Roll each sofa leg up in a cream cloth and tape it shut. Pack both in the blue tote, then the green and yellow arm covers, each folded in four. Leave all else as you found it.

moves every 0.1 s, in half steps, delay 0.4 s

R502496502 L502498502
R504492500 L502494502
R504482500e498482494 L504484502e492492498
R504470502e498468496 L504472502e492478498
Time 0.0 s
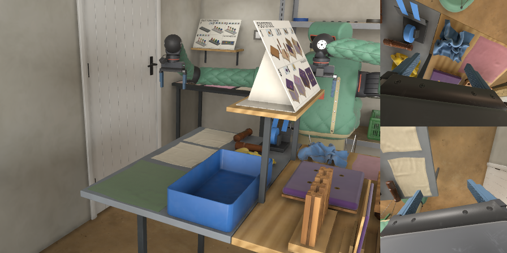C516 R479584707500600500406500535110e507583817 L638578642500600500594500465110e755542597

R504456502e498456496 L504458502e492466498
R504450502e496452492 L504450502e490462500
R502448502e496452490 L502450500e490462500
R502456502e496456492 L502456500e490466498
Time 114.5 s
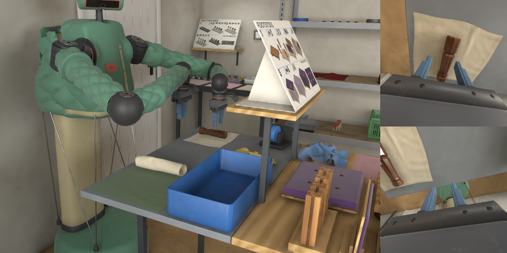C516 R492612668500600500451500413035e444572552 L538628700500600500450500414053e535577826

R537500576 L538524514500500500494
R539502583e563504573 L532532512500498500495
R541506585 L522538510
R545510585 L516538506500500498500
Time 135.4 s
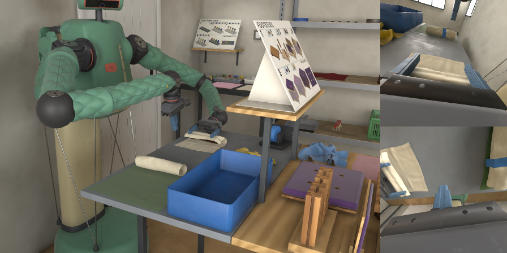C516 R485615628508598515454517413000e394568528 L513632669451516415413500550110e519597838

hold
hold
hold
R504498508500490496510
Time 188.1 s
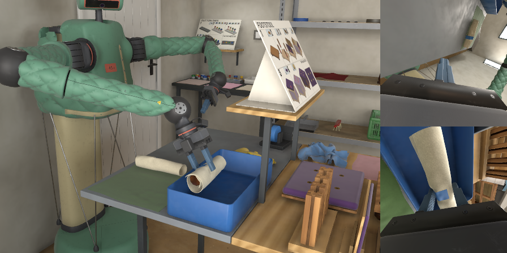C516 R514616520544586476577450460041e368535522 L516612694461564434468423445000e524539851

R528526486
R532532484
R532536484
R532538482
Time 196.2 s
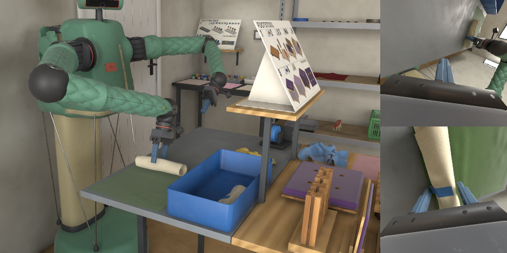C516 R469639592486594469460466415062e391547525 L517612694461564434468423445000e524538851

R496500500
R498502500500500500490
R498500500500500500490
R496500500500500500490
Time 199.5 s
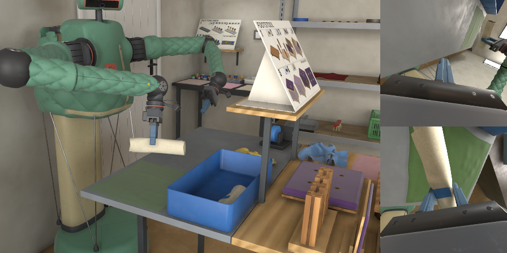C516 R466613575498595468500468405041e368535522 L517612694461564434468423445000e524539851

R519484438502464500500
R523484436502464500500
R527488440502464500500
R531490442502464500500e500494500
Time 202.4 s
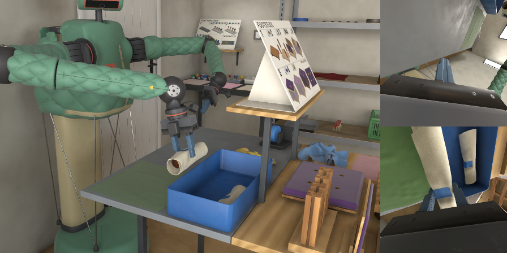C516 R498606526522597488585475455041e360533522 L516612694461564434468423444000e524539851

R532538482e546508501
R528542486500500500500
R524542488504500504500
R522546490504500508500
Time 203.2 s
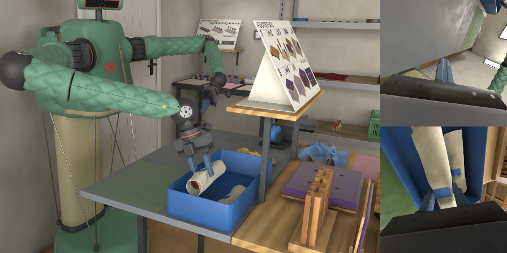C516 R514621518531593484583465456041e372537522 L516612694461564434468423444000e524538851

R508532496504500508500e548512507
R506526498504500506500e542512507
R502522498502500504500
R502512500
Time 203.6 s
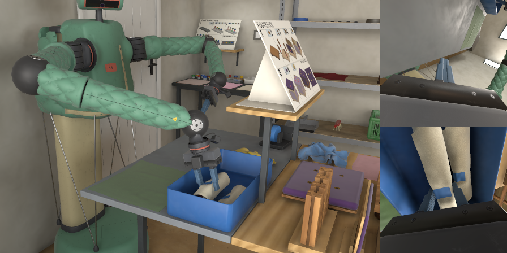C516 R517631516523597488585474455041e381540523 L517612694461564434468423444000e524538851

hold
hold
hold
hold
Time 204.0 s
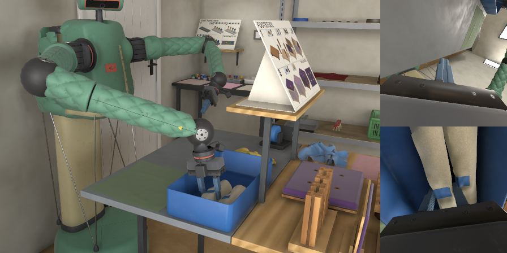C516 R519637515519598490586479454041e387542524 L517612694461564434468423445000e524539851

R498498502500500500510
R496500502500500500515
R496498502
R496494502
hold
R496490502
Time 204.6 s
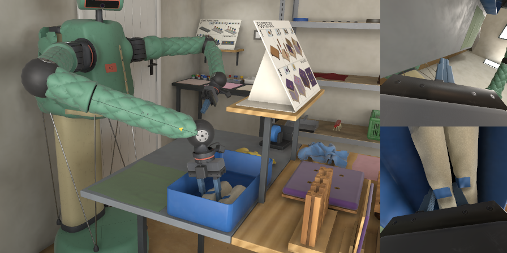C516 R519638515519598490586479454042e388542524 L516612694461564434468423445000e524539851

R494470504498500496500
R488444506494500490500
R478422512490500482500
R468410516488500478500e438476493
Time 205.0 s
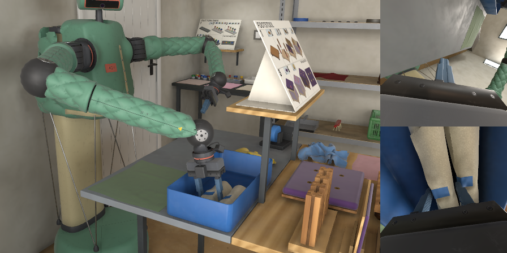C516 R518638516519598490586479454056e387542524 L516612694461564434468423445000e524539851

R468424518492500484500
R472440518496500490500
R472454516
R472454516
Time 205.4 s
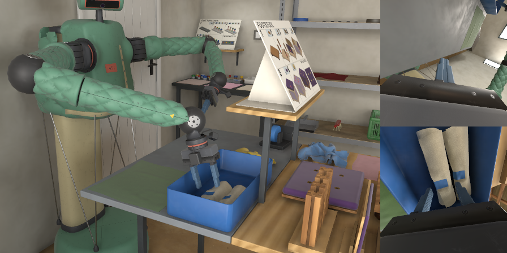C516 R515625517528595485584468456056e379539523 L516612694461564434468423445000e524539851

R480472512502500502500
hold
hold
hold
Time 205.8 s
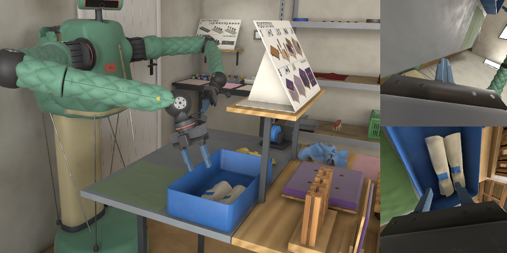C516 R509613521534592482581461457056e366536522 L517612694461564434468423444000e524538851

R486490506 L486498490502504492510
R470484514 L474496480504508484508
R460482515 L466494474504512482500
R458484517500500500503e478492502 L462496472504514482500
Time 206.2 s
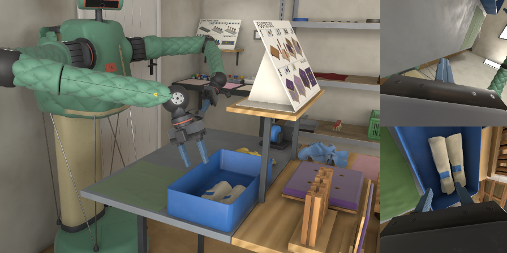C516 R507611521533593483582462456056e364535522 L516612694461564434468423445000e524538851

R456486517e472496502 L462498470506514480504e543468437
R454488517498500498500e468504502 L462498470506514478508e543460429
R450490519 L460496465506514476500e545456421
R448490519498500496500 L456502465506516476506e543466413
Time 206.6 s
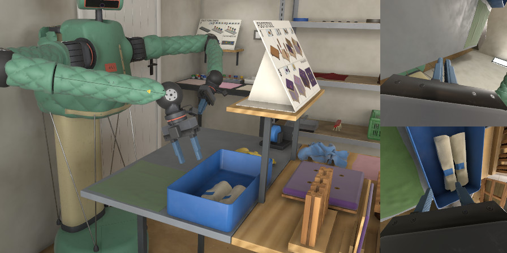C516 R501608524534593483582462456056e359535522 L511612690464570438456429445006e528536846

R446488521498500494500 L454500463506516474500e543462407
R444494521496500494500 L454500463506516474503e539464398
R444492521496500494500 L454498461506518474500
R442496523496500494500 L452502461508518472504
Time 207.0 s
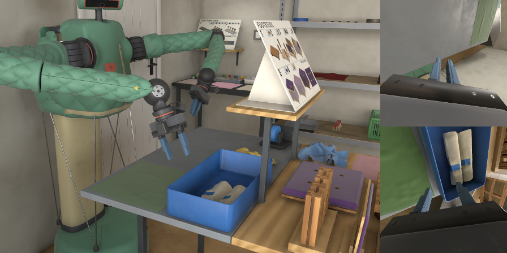C516 R491606528535592481581461457059e349535523 L503612682470578445439440448018e536528832

R442496523496500494500 L452502461508518472500
R440498523498500494503 L452502461508518472503e528470372
R436500523498500494500 L449502459508518472500e522468360
R438502523496500494500 L451502457506518472504e514472360
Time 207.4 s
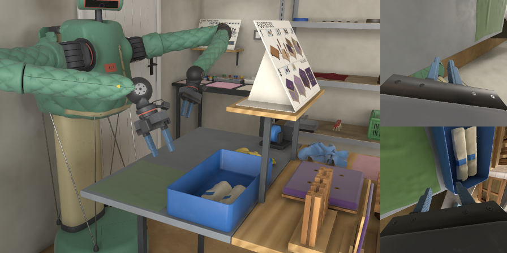C516 R478605532539590479579455458059e334537525 L493612673480586453423456454025e545519812

R436504525496500494500 L449506457506520470500e506474350
R436504525496498494500 L449506457508520468503e498474344
R436506523496498492500 L451506457508520470500e486474344
R434508523496500492500 L451506455508520470504e474472340
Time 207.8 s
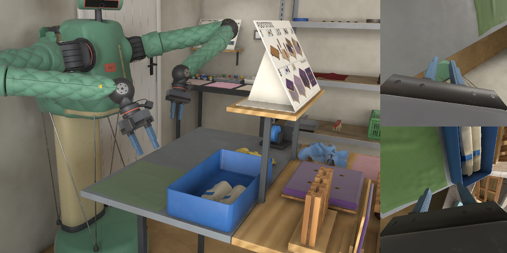C516 R465606536543587477577451459062e319541529 L483613664492592461410477463032e551513785

R436508523496500494500 L451508455508520470500e464474342
R436512523496500494500 L449508455508520470503e454478343
R436514523496500494500 L451508455508520468500e444478345
R436516523496500492503 L451510455508520468503e434480349
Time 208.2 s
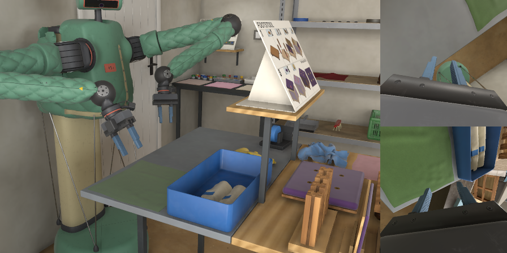C516 R451607540548584475574445461062e303544536 L472615654508594466403500477039e550507752

R440516521496500492500 L453512455508520470500e428484361
R442518519496500494503 L455514457506520472504e422488371
R442522519498500494500 L457516457506518472500
R444526519498500494500e441508553 L459516457506518472504
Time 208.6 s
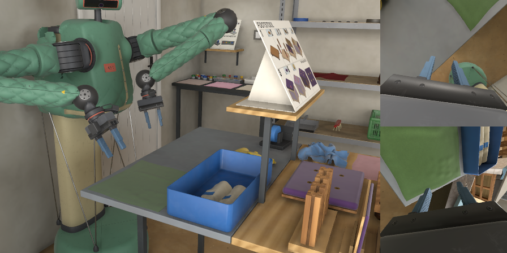C516 R437611545552581472571441462062e286547546 L461617643525592470403524493045e541501718

R448528519496500494500e449510551 L461518457508518472500
R452530515496500494500e455506549 L463520456508518472503e429528409
R456534513496500494500e461504544 L465522458506518474500e461570429
R462538512496500494500e468508538 L471526460506518474504e477594442
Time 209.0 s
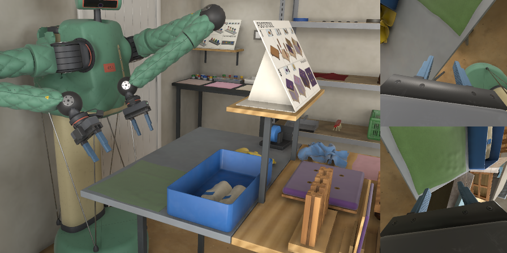C516 R424616548556577470568436464066e271549558 L451621633541587471411545509053e524497690

R470542510498500494500e476510532 L476530462506516474500e483602450
R476546506498500494503e486516520 L480532464504514476503e487600458
R486548502e498518506 L488536466502512484500e494596476
R496546498498500498500 L496538470502508490504e502582488
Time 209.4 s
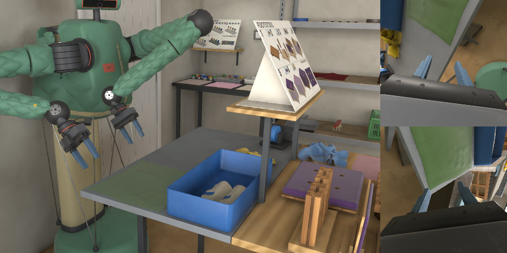C516 R414624551560573468565432466066e260551569 L444626623553579469424561523060e510503671

R506542494e524502470 L506538476e502564496
R512536494e537486454 L512536482500502498503e508554502
R516534492e543482447 L518534486498500500500e510546504
R518526492e541484451 L518528490
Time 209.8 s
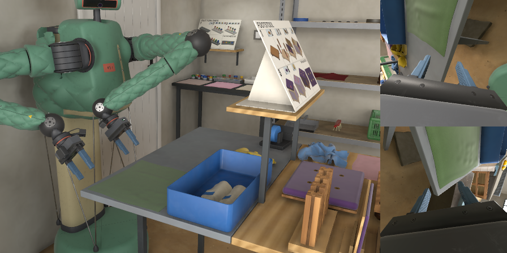C516 R410633552562571467562429467068e256555575 L441633615561572467436570532063e508524663

R512516496e528488464 L512514494
L504502500
hold
hold
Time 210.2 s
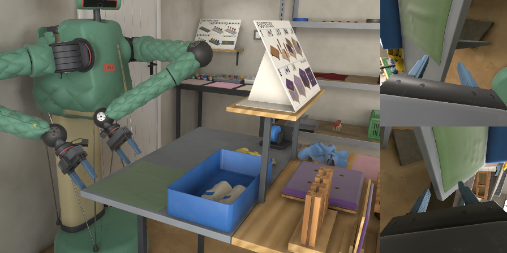C516 R413643549563571467562429467069e262554568 L443643610562571466438571533070e510536663

hold
hold
hold
R500496502 L502498504
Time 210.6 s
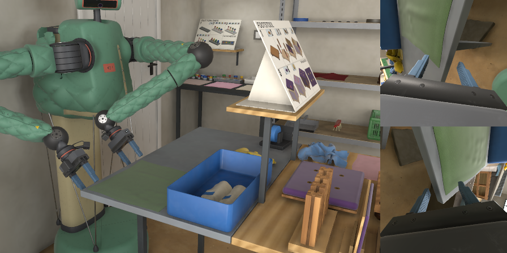C516 R414645549563571467562429467069e265553564 L445644610562571466438571533070e510537663

hold
hold
hold
R500506502500500500504 L502508498500500500503e504522502
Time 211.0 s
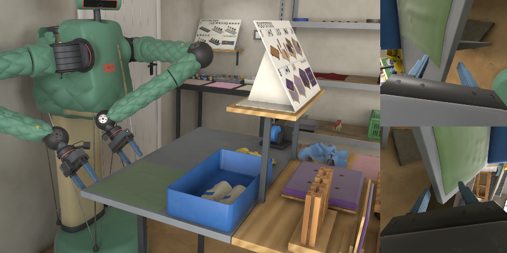C516 R414645549563571467562429467069e265553564 L445644610562571466438571533070e510537663

R500516502500500500507e518494480 L506518496500500500506e508538506
R500520500e522490476 L508524496e504534504
R498520500e520490478 L508522496
R496518502e520492480 L502518500
R498516504500500500496e518494480 L498516502500500500496
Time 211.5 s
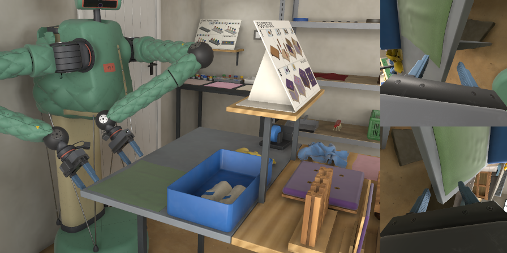C516 R414645549563571467562429467072e265553564 L445645609562571466438571533070e511539664

R496508504e516492484 L496508504
R492500506500500500492e508486490 L494500506500500500490
R490498508e510486492 L490500508
R486500508502500504491e508486494 L486500510502500502490
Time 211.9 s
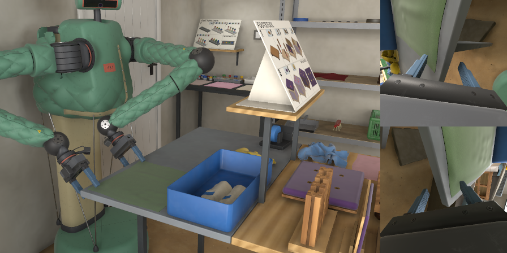C516 R414650548563571467562429467076e269551560 L447650608562571466438571533076e512544665

R484498508e500484498 L484498510
R484500510502500502494e500484498 L482502512502500504494
R484498508e506482496 L482498512
R486500508502502504496e510482490 L486500510502500504496
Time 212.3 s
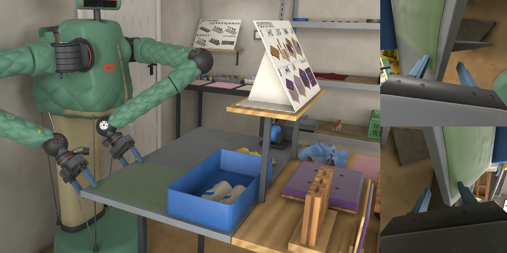C516 R413650549564570466561428467067e269549560 L446650609563570466438572533067e511544664

R490500506e512484488 L490500508
R494502506e512486486 L492500508
Re512492488
R496500504
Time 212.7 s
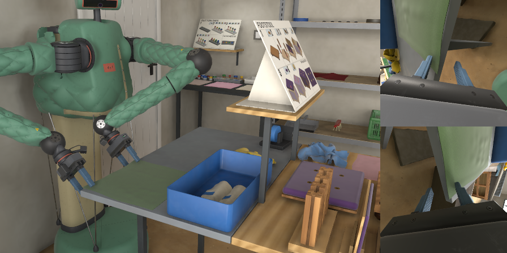C516 R410649551564570467561428467054e268546561 L442649611563570466439572533054e509545662

hold
hold
hold
R502496502500500502485 L500496502500500502485
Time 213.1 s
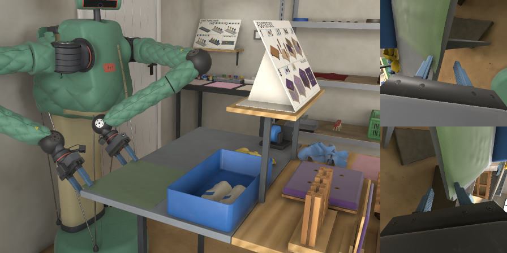C516 R409649551563570466562429467051e268543561 L441649611563570466438571533051e509545662

R504490500500500502471 L504490502500500502471
R506486500 L506486500
R504484500500500500468 L504494502502500504482
R502490500 L504490500
